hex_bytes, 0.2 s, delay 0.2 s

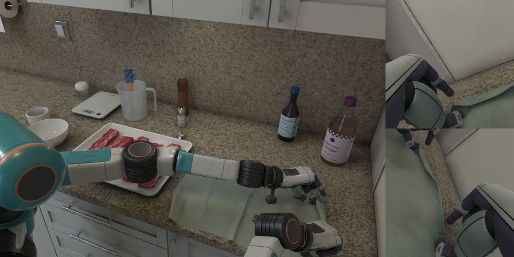R 315 678 497, 32 95 -4, 82 -26 52, 12, tips 16 26 121, 15 71 123, 6 37 85, -9 31 76, -18 32 68. L 368 672 688, 63 78 -5, -77 61 -16, 8, tips 15 -29 122, 15 -69 123, 7 -35 82, -9 -30 76, -18 -32 68. Camera 698, 0 53 85, 100 0 0

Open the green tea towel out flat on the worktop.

7E480A7C08008007FFB4580080080080080080080080280E8008008007FE7F980E7FC7D47B18007FF7FFCCA7FF80C8018008008008008008008008008007FD7FB813
